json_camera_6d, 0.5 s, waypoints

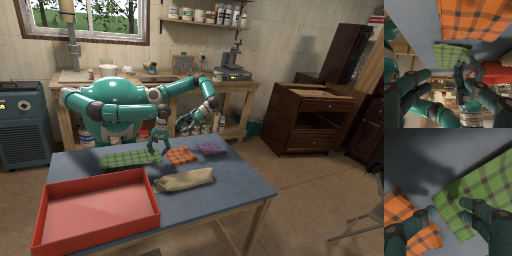R -178 126 1095, -19 87 46, -98 -21 0, 34, tips 0 -26 146, 12 25 147, -12 25 147. L -65 1 1164, -79 61 -6, 42 46 -78, 49, tips 0 34 146, 12 -33 147, -12 -32 147. Base. Camera 689, 11 -88 -46
{"right": {"position": [-0.178, 0.126, 1.095], "rotation": [-0.093, 0.449, -0.889, -0.978, -0.210, -0.003], "gripper": 0.034, "thumb": [0.000, -0.026, 0.146], "index": [0.012, 0.025, 0.147], "middle": [-0.012, 0.025, 0.147]}, "left": {"position": [-0.065, 0.001, 1.164], "rotation": [0.445, 0.645, 0.621, 0.419, 0.463, -0.781], "gripper": 0.049, "thumb": [0.000, 0.034, 0.146], "index": [0.012, -0.033, 0.147], "middle": [-0.012, -0.032, 0.147]}, "base": [0.000, 0.000, 0.000]}

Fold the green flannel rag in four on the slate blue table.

{"right": {"position": [-0.181, 0.123, 1.091], "rotation": [-0.626, 0.289, -0.724, -0.762, -0.422, 0.491], "gripper": 0.034, "thumb": [0.000, -0.027, 0.146], "index": [0.012, 0.026, 0.147], "middle": [-0.012, 0.025, 0.147]}, "left": {"position": [-0.065, 0.001, 1.164], "rotation": [0.447, 0.645, 0.620, 0.417, 0.463, -0.782], "gripper": 0.050, "thumb": [0.000, 0.034, 0.146], "index": [0.012, -0.033, 0.147], "middle": [-0.012, -0.033, 0.147]}, "base": [0.000, 0.000, 0.000]}
